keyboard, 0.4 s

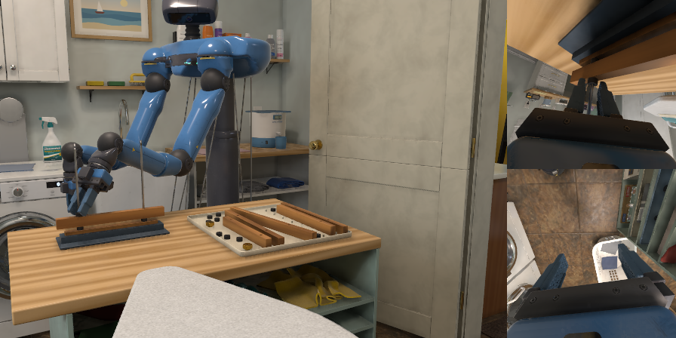R -663 429 1671, 0 100 0, 62 0 -79, 94. L -484 312 1235, -25 74 -62, 93 0 -37, 25. Base. Camera 1245, 0 16 99, 100 0 0

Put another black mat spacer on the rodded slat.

L> d8 r6 w20 z3
